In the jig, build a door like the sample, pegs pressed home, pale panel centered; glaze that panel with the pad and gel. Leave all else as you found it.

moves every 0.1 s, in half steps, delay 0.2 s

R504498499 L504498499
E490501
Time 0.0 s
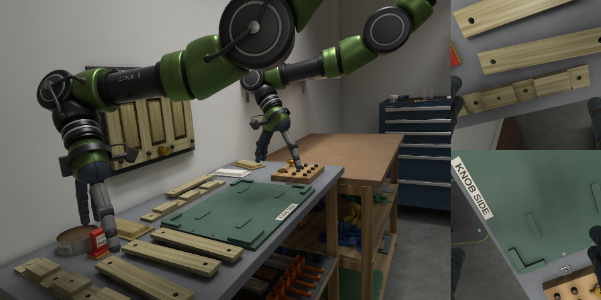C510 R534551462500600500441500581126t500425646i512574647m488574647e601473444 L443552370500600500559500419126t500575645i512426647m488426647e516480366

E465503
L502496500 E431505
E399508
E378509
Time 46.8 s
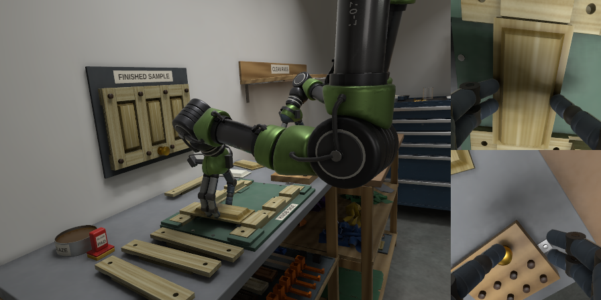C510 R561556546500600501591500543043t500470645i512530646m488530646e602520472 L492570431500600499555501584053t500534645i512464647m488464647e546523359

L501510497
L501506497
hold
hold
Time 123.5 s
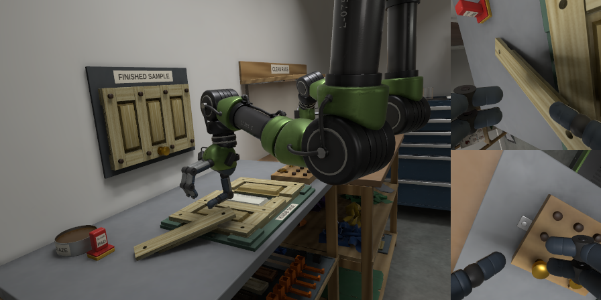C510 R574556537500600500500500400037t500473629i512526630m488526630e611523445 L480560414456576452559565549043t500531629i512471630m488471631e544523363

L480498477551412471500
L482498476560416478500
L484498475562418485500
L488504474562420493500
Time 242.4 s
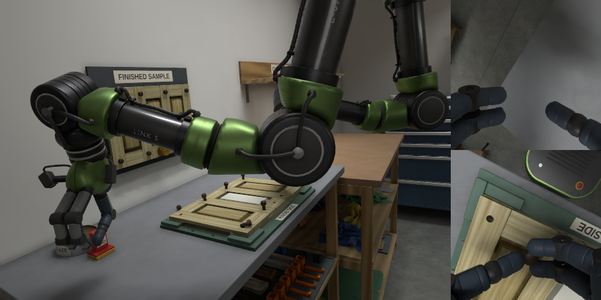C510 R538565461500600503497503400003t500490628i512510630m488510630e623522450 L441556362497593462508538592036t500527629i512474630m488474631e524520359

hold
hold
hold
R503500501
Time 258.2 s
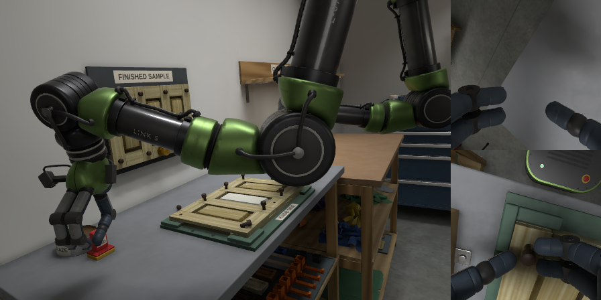C510 R548571475500600501477501403016t500483629i512516630m488516630e629521446 L441556362497593462508538592036t500527629i512474630m488474631e524520359

R503480501
hold
hold
hold
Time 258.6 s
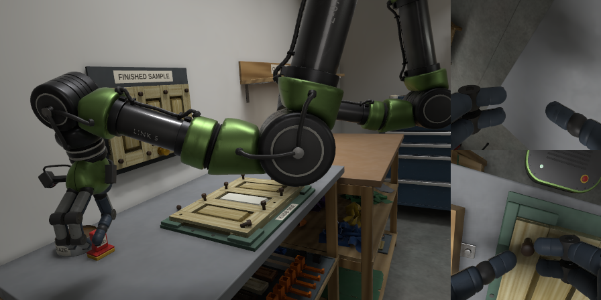C510 R548567474500600501477501403016t500483629i512516630m488516630e629521446 L441556362497593462508538592036t500527629i512474630m488474631e524520359

R502488499t500496500i500504500m500504500
R501476497t500487500i500513500m500513500
R499468484498494501500t500480507i500521507m500520507
R499470469498486501500t500478515i500525516m500524516
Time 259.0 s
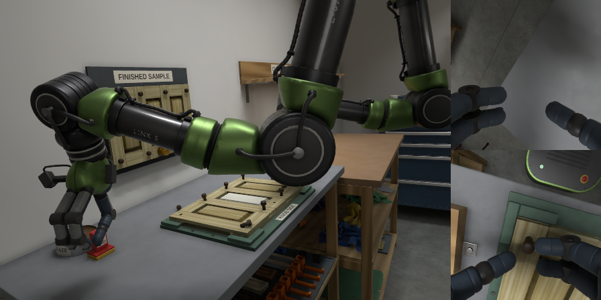C510 R548566474500600501477501403020t500481630i512518630m488518630e629521446 L441556362497593462508538592036t500527629i512474630m488474631e524520359

R499478451496478501500m500518514
R500490442496476501500t500491508
R499504451496480501500t500495503
R500514467496486501500
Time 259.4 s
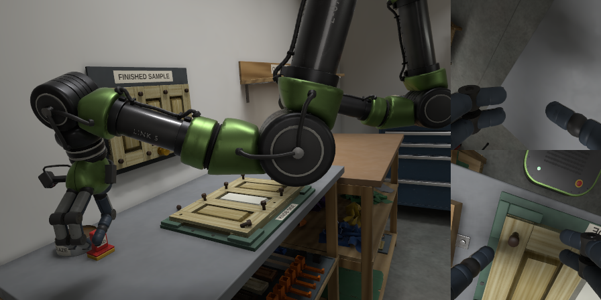C510 R547561467500600499488499401071t500457644i512545646m488544646e630521448 L441556362497593462508538592036t500527629i512474630m488474631e524520359

R499518484
R503518493
R503518498
R503516498
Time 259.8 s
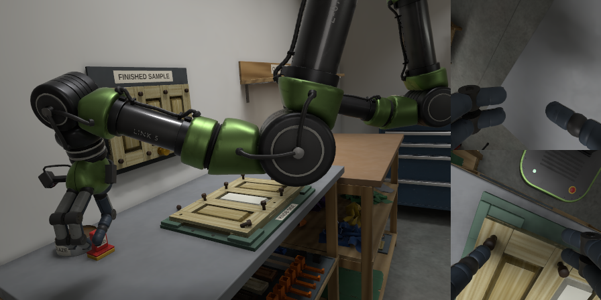C510 R547564463500600497494497400074t500453645i512545646m488545646e631521449 L441556362497593462508538592036t500527629i512474630m488474631e524520359

R503516498
R505518497
R508524497t500502501
R508526497
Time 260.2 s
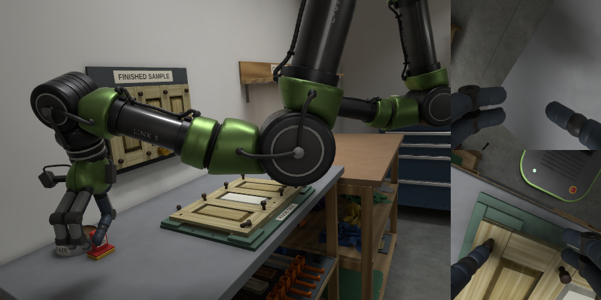C510 R547566463500600498494498400075t500453645i512545646m488545646e632520449 L441556362497593462508538592036t500527629i512474630m488474631e524520359

R508526497
R508528497t500503501
hold
hold
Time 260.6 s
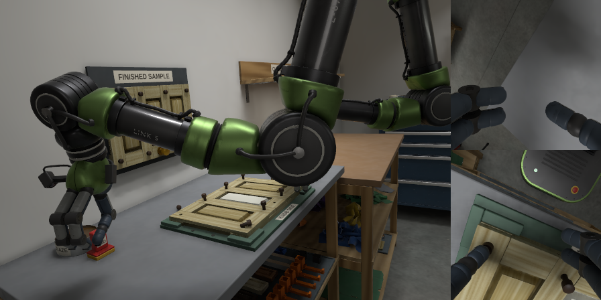C510 R547568463499600499494499400076t500452645i512545646m488545646e633520450 L441556362497593462508538592036t500527629i512474630m488474631e524520359

Rt500504501
hold
hold
R504490499t500505501
R497464492492496498500t500505502
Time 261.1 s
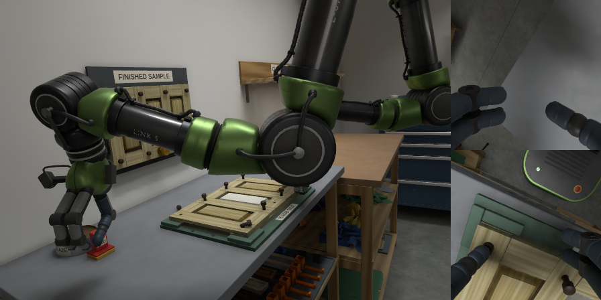C510 R547569463499600501494501400075t500453645i512545646m488545646e633520450 L441556362497593462508538592036t500527629i512474630m488474631e524520359

R474452457492484498500
R451454415496470501500t500502500
R440474386497462499500t500498499
R442490387497462499500t500497499
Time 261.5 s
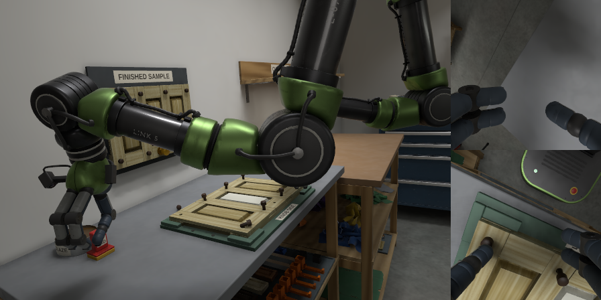C510 R546564461500600498497498400071t500457646i512545646m488545646e631521450 L441556362497593462508538592036t500527629i512474630m488474631e524520359

R463510422497474499500
R481526460498486501500
R497534488t500499500
R503536498
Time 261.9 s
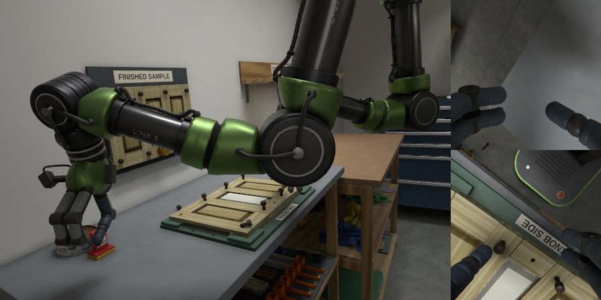C510 R536562442501600498518497402073t500455646i512545646m488545646e620523452 L441556362497593462508538592036t500527629i512474630m488474631e524520359

R507536500
R507538500
R510536501
R508534502t500502501
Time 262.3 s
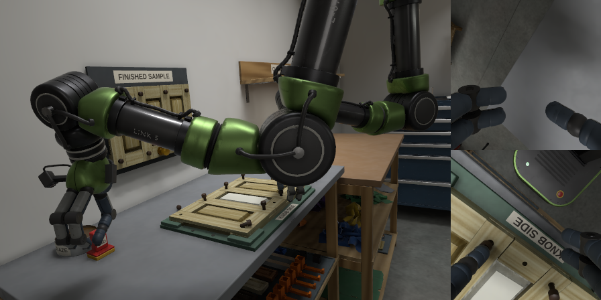C510 R535567441499600499520499402075t500452645i512545646m488545646e620522453 L441556362497593462508538592036t500527629i512474630m488474631e524520359

Rt500503502
Rt500504502
hold
Rt500503502
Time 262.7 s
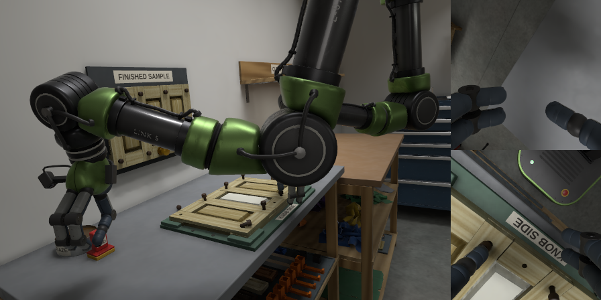C510 R535568441498600502520502402076t500452644i512545646m488545646e620522453 L441556361497593463508538592036t500527629i512474630m488474631e524520359

R508526502
R509532499
R511534498t500502502
R509534499t500503503
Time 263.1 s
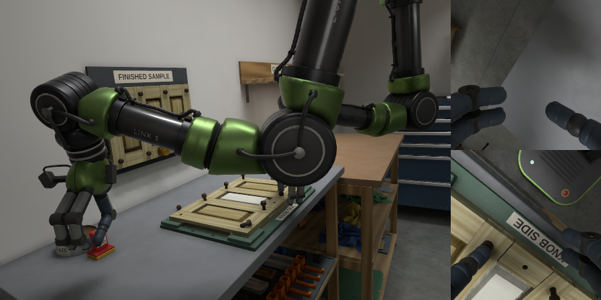C510 R535568441498600502520502402074t500454645i512545646m488545646e620523453 L441556361497593462508538592036t500527629i512474630m488474631e524520359

hold
hold
hold
R504508507t500506502
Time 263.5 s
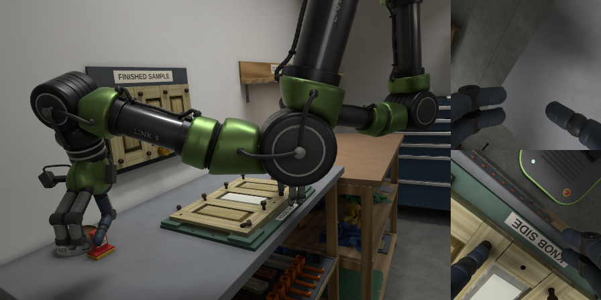C510 R536568440497600503520504402076t500452645i512545646m488545646e620522453 L441556361497593463508538592036t500527629i512474630m488474631e524520359

R498484501486498493500
R481466474486492493500t500506502
R460454440489486495500t500504501
R443460406494478499500t500498499
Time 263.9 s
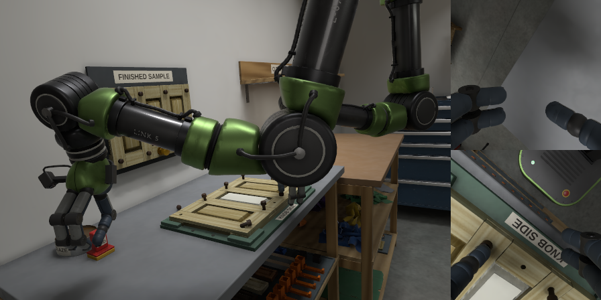C510 R535567440500600501521501402072t500456647i512545646m488545646e618523452 L441556362497593462508538592036t500527629i512474630m488474631e524520359

R439476392497476499500
R451500410497480499500t500496498
R468516440497486499500t500498499
R487528473
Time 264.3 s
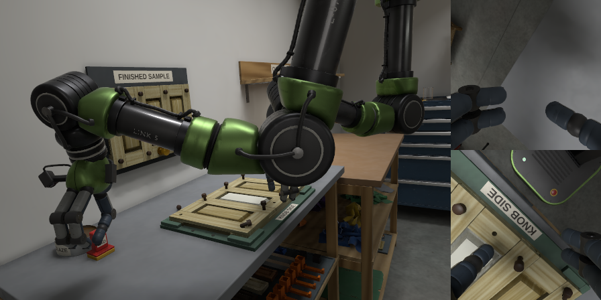C510 R526561425501600498533498406072t500455647i512545646m488545646e605523446 L441556362497593462508538592036t500527629i512474630m488474631e524520359

R498530489
R506532498
R510536501
R511540502
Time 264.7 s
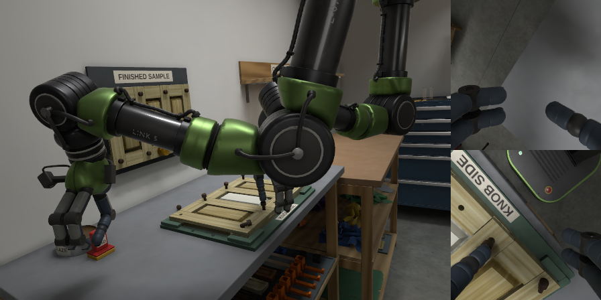C510 R522565419501600498537497407075t500453646i512545646m488545646e603523445 L441556362497593462508538592036t500527629i512474630m488474631e524520359

R511544502
R509540503
hold
R509534506t500502502
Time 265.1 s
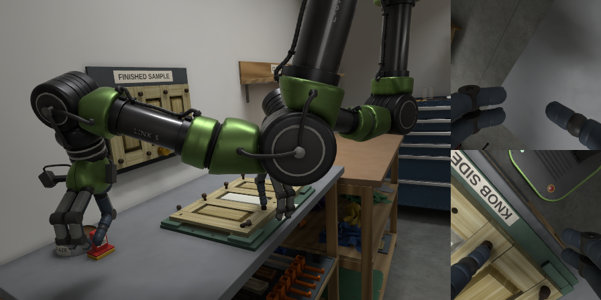C510 R523568419499600500537501407075t500453644i512545646m488545646e604523446 L441556361497593463508538592036t500527629i512474630m488474631e524520359

Rt500503502
hold
R509528506t500503503
R505506504
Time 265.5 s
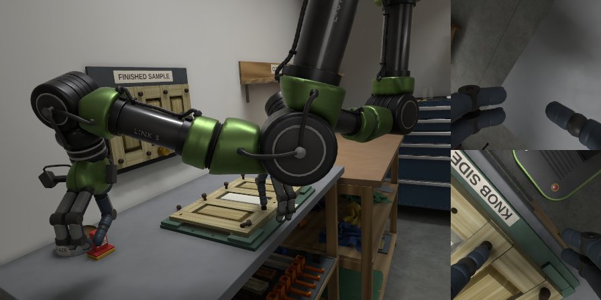C510 R523568419498600502537503407075t500453644i512545646m488545646e604523446 L441556361497593463508538592036t500527629i512474630m488474631e524520359

R499480510
R495464547
R489456589t500502501
R487466626t500499499
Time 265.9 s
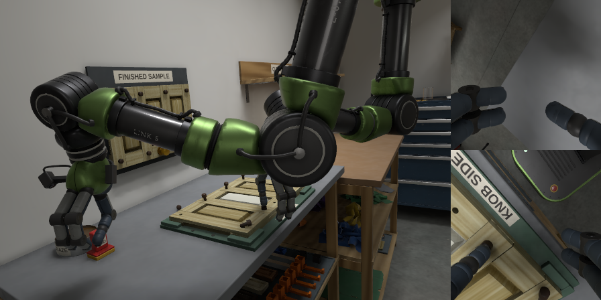C510 R523567420500600500537500407073t500455647i512545646m488545646e604523446 L441556362497593462508538592036t500527629i512474630m488474631e524520359

R485480644
R484492654
R483496657
R481496656
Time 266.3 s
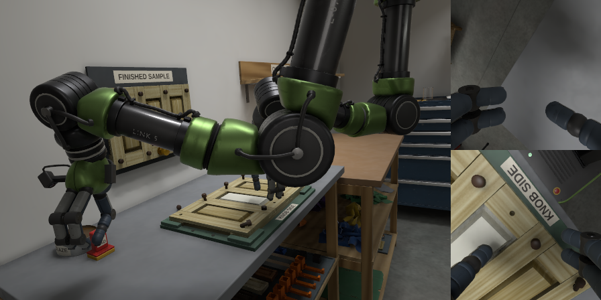C510 R520562441502600497537496407073t500455646i512545646m488545646e607523448 L441556362497593462508538592036t500527629i512474630m488474631e524520359

R481496656
R481496654
R482498648
R488508620
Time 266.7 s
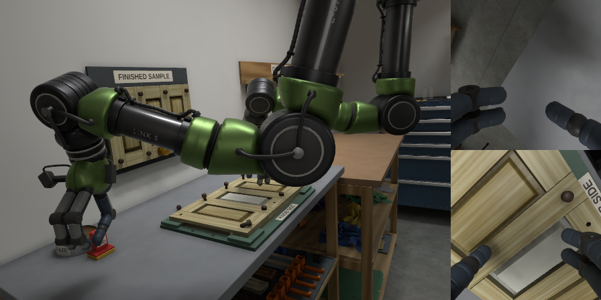C510 R516561468502600496537496407073t500454646i512545646m488545646e605523449 L441556362497593462508538592036t500527629i512474630m488474631e524520359

R491518585
R496526545
R498528518
R501532502
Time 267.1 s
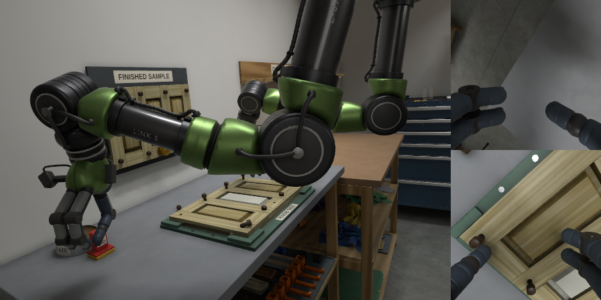C510 R514563488502600496537496407073t500454646i512545646m488545646e601523451 L441556362497593462508538592036t500527629i512474630m488474631e524520358

R507536496
R508542495
R510548493
R510548493
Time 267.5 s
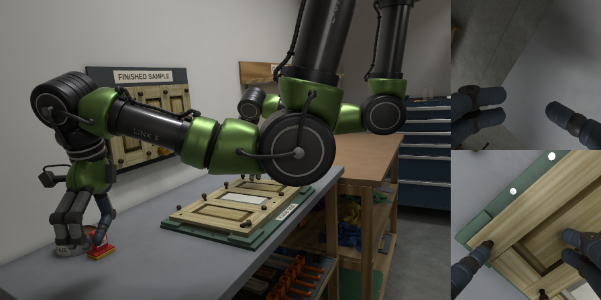C510 R513566489501600498537498407074t500454645i512545646m488545646e602523451 L441556362497593462508538592036t500527629i512474630m488474631e524520359

hold
hold
Rt500503502
Rt500504503
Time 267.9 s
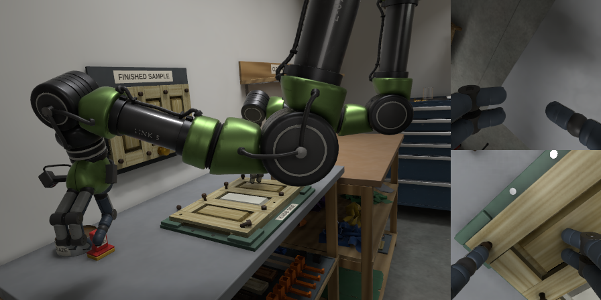C510 R514568489498600503536504407076t500452644i512545646m488545646e604523450 L441556361497593463508538592036t500527629i512474630m488474631e524520359

hold
R508532497t500504503
R508524497
R508524495
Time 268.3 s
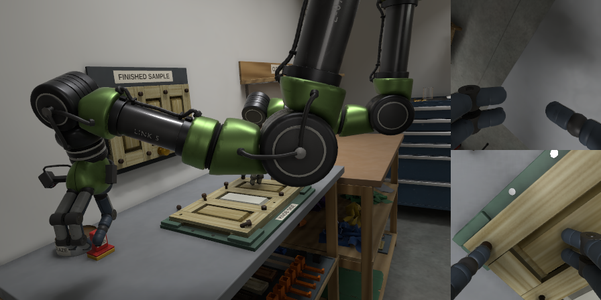C510 R514568489498600504537504407074t500454645i512545646m488545646e604523450 L441556361497593463508538592036t500527629i512474630m488474631e524520359

R508526495
R510528493t500503502
R510530493
R509534496
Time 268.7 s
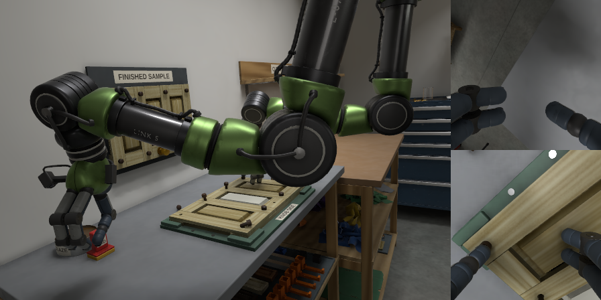C510 R514568488498600502537503407075t500453646i512545646m488545646e604523450 L441556361497593463508538592036t500527629i512474630m488474631e524520359

R509536496t500505501
hold
Rt500506501
hold
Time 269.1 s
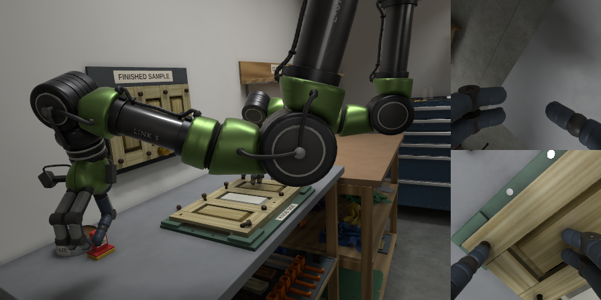C510 R514568488498600503537504407076t500452646i512545646m488545646e605523450 L441556361497593463508538592036t500527629i512474630m488474631e524520359

hold
R504510502t500506501
R494484502
R475466476t500507501
R453452440
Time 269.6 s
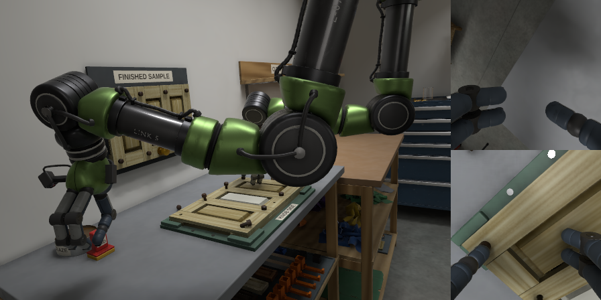C510 R514568488498600503537503407075t500452646i512545646m488545646e604523450 L441556361497593463508538592036t500527629i512474630m488474631e524520359

R437458405t500499499
R433476391t500496499
R444500408
R461518437
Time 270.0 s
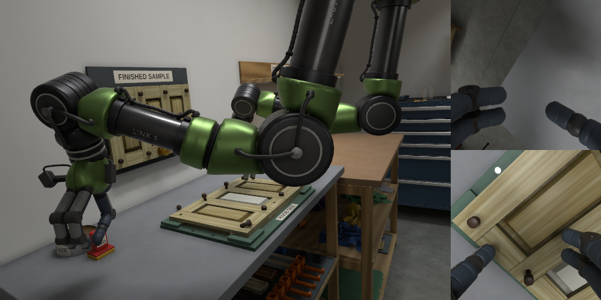C510 R505561478501600498537498407070t500458646i512545646m488545646e594522450 L441556362497593462508538592036t500527629i512474630m488474631e524520359

R482526469
R496530486t500499500
R505532497
R509536499
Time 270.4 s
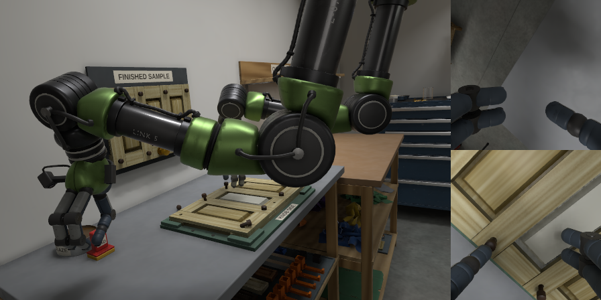C510 R499564467502600498537497407073t500455646i512545646m488545646e590521449 L441556362497593462508538592036t500527629i512474630m488474631e524520358

R512540500
R515546497
R515546497t500504501
hold
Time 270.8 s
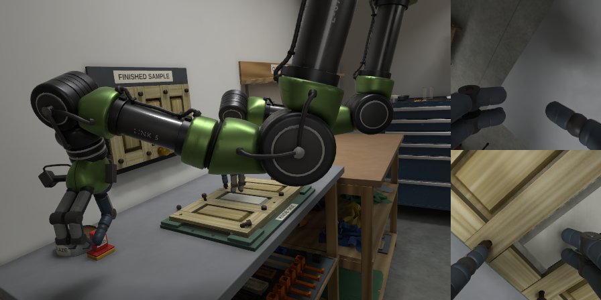C510 R499567467500600499537499407076t500451645i512545646m488545646e591521449 L441555362497593462508538592036t500527629i512474630m488474631e524520359

Rt500507502
Rt500508502
R511538502t500509502
Rt500509503
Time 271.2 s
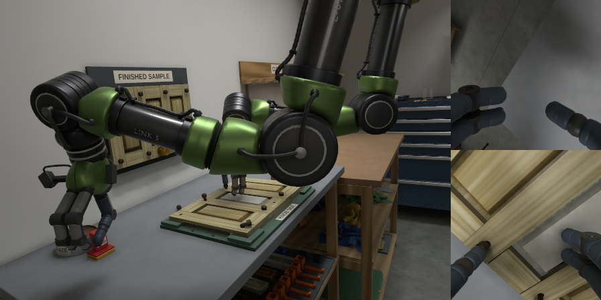C510 R499568466497600503537504407078t500449644i512545646m488545646e592522449 L441556361497593463508538592036t500527629i512474630m488474631e524520359

R511532498t500510503
R511528495t500510503
R510528493t500511503
R512530492t500513502
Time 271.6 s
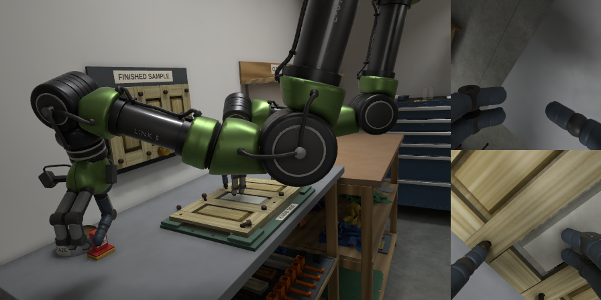C510 R499568466497600504537505407078t500450645i512545646m488545646e592522449 L441556361497593463508538592036t500527629i512474630m488474631e524520359

R511532491t500514502
R512534492t500516502
R511532495
R512534497t500514501
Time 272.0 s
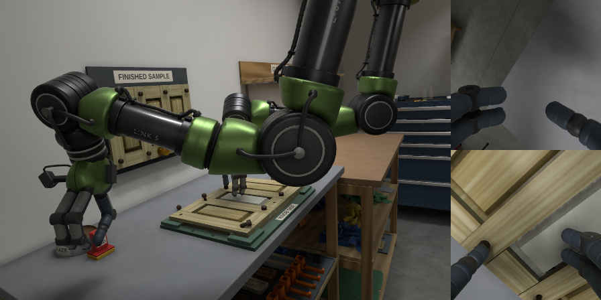C510 R499568465498600503537503407076t500451646i512545646m488545646e592522448 L441556362497593462508538592036t500527629i512474630m488474631e524520359

R511536498t500515501
hold
Rt500516500
hold
Rt500516500
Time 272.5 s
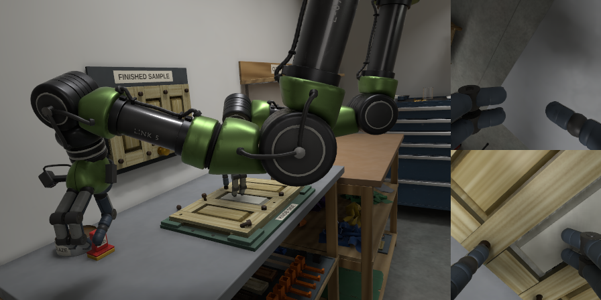C510 R499568466498600504536504407075t500452646i512545646m488545646e592522448 L441556362497593462508538592036t500527629i512474630m488474631e524520359

R511530495
R507508500t500516500
R497484499
R476466475
R453452443t500510500
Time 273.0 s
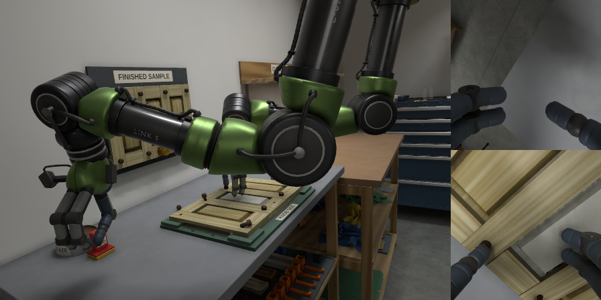C510 R499568466500600501537501407069t500459646i512545646m488545646e592522449 L441556362497593462508538592036t500527629i512474630m488474631e524520359

R435458409t500493500
R429476396t500488500
R442502411t500488500
R460518443
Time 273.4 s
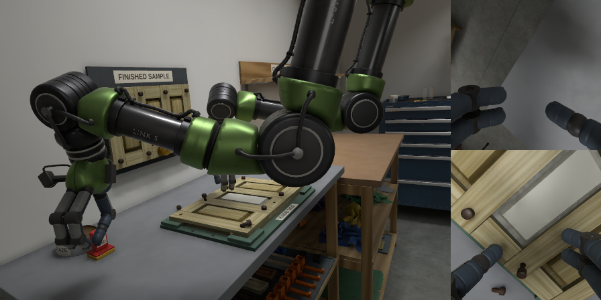C510 R489561453501600498537498407066t500461646i512545646m488545646e580519446 L441556362497593462508538592036t500527629i512474630m488474631e524520358

R484526472t500496500
R498528487
R508530495
R511534498
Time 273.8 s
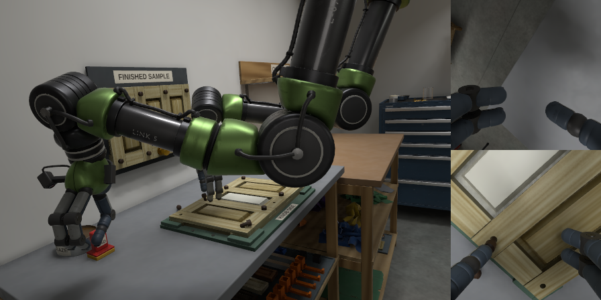C510 R483564445502600498537497407073t500454646i512545646m488545646e574517443 L441556362497593462508538592036t500527629i512474630m488474631e524520358

R513540498t500501500
R513544498t500503500
R512540500
hold
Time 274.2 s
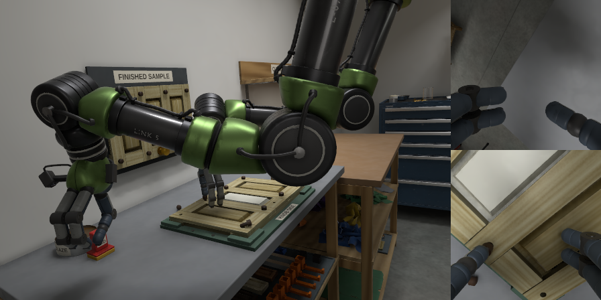C510 R485569445500600499537499407076t500452645i512545646m488545646e576517443 L441556362497593462508538592036t500527629i512474630m488474631e524520359

Rt500504501
R510528501t500504502
hold
R509522499
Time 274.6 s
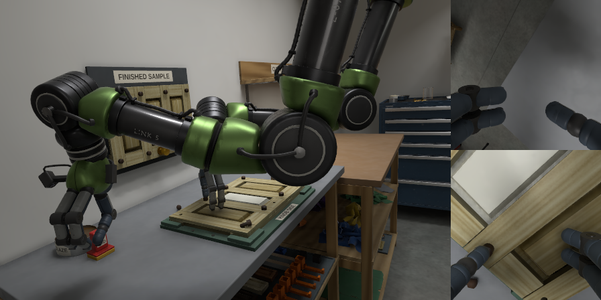C510 R484569445499600501536501407075t500453644i512545646m488545646e576517443 L441556362497593462508538592036t500527629i512474630m488474631e524520359

R504498499t500504502
R503470493t500504503
R520442468492494496500
R544424435497490499500t500505501
R575432403501484502500t500500499
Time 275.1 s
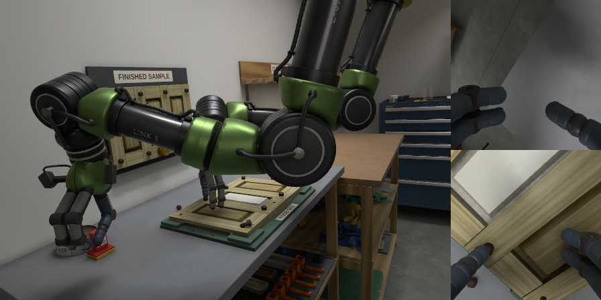C510 R485568445500600500537500407075t500453646i512545646m488545646e576517443 L441556362497593462508538592036t500527629i512474630m488474631e524520359

R591452383503480501500t500498498
R597468374503478501500t500497499
R593478379503480501500
R577492399503484501500
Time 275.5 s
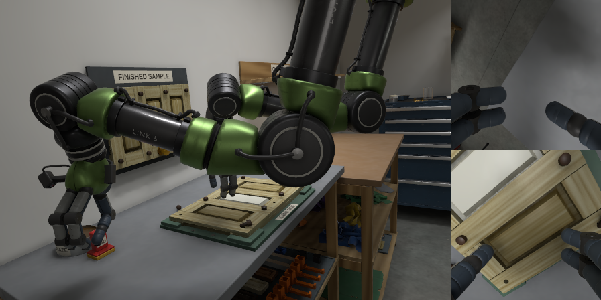C510 R494557430500600500544500410072t500456646i512545646m488545646e583519440 L441556362497593462508538592036t500527629i512474630m488474631e524520358

R557504427501488502500
R535508458
hold
hold
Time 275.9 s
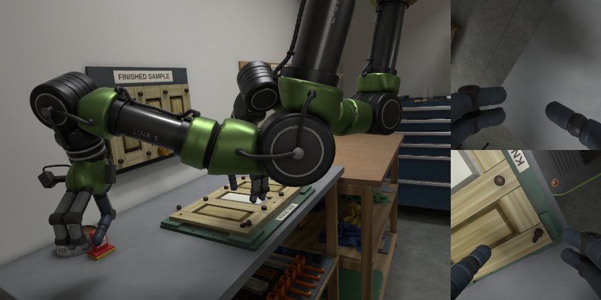C510 R509554411498600502554503416074t500454646i512545646m488545646e591521438 L441556362497593462508538592036t500527629i512474630m488474631e524520359

hold
hold
hold
Rm500501501
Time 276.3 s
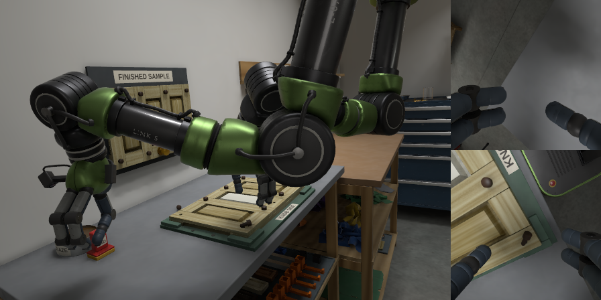C510 R510555410498600502554502416074t500454646i512545646m488545646e592521438 L441556362497593462508538592036t500527629i512474630m488474631e524520359

Rt500495501i500504501m500505502
Rt500486502i500514502m500514502
Rt500479501i500519501m500519501
Rt500479499i500524499m500523499
Rt500484498m500517498
